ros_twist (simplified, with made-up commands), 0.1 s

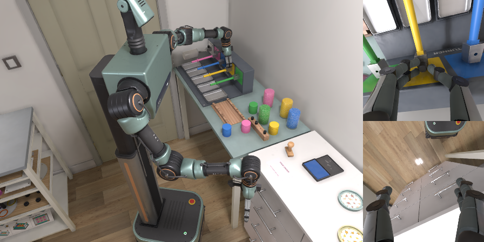R 509 -245 931, 0 0 -100, 0 100 0, 126, tips 0 -75 146, 12 74 147, -12 74 147. L 337 771 995, 10 4 -99, -30 95 0, 15, tips 0 17 145, 12 -15 146, -12 -15 147. Base. Camera 474 -889 1976, -23 71 -66, 97 22 -10

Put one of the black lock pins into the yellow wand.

right_twist: {linear: {x: 0.000, y: 0.000, z: 0.000}, angular: {x: 0.00, y: 0.00, z: 0.00}}
right_gripper: {position: 0.126}
right_thumb: {thumb_x: 0.000, thumb_y: 0.000, thumb_z: 0.000}
right_index: {index_x: 0.000, index_y: 0.000, index_z: 0.000}
right_middle: {middle_x: 0.000, middle_y: 0.000, middle_z: 0.000}
left_twist: {linear: {x: 0.003, y: -0.071, z: 0.084}, angular: {x: -0.07, y: 0.13, z: -0.08}}
left_gripper: {position: 0.017}
left_thumb: {thumb_x: 0.000, thumb_y: 0.000, thumb_z: 0.000}
left_index: {index_x: 0.000, index_y: 0.000, index_z: 0.000}
left_middle: {middle_x: 0.000, middle_y: -0.010, middle_z: 0.000}
cmd_vel: {linear: {x: 0.000, y: 0.000}, angular: {z: 0.00}}
